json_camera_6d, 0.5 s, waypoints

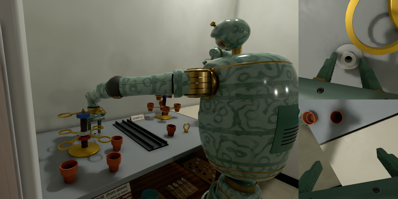R 462 -129 1200, -4 98 20, -49 -20 85, 110. L -317 189 954, -3 98 20, -77 11 -63, 44. Base. Camera 408, 4 -98 -20
{"right": {"position": [0.462, -0.129, 1.200], "rotation": [-0.868, 0.065, -0.492, -0.495, -0.198, 0.846], "gripper": 0.110}, "left": {"position": [-0.317, 0.189, 0.954], "rotation": [0.634, 0.176, -0.753, -0.773, 0.106, -0.626], "gripper": 0.044}, "base": [0.000, 0.000, 0.000]}

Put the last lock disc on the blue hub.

{"right": {"position": [0.462, -0.129, 1.200], "rotation": [-0.868, 0.065, -0.492, -0.495, -0.199, 0.846], "gripper": 0.110}, "left": {"position": [-0.317, 0.194, 0.955], "rotation": [0.634, 0.177, -0.753, -0.772, 0.106, -0.626], "gripper": 0.044}, "base": [0.000, 0.000, 0.000]}
